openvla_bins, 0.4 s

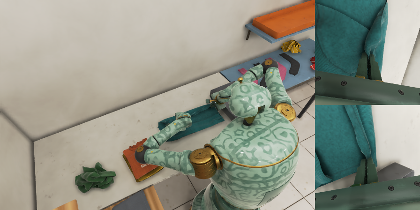R 381 3 1414, -13 29 95, -40 -89 22, 3. L 131 113 1329, -9 13 99, -11 -99 12, 4. Base. Camera 1914, -6 -66 -75

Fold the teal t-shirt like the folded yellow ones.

129 128 125 125 129 127 44 128 128 125 123 129 128 50 128 128 128
